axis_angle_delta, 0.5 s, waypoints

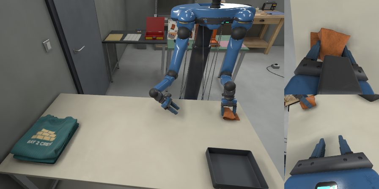R 553 -269 56, 26 81 -53, 95 -30 0, 45. L 532 130 23, 36 11 -93, -10 -98 -16, 70. Base. Camera 1444 -433 907, -78 -9 -62, -9 100 -3

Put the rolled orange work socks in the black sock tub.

right position: 0.0 0.0 0.0
left position: 0.0 0.0 0.0; gripper: 6.3
base: 0.0 0.0 0.0
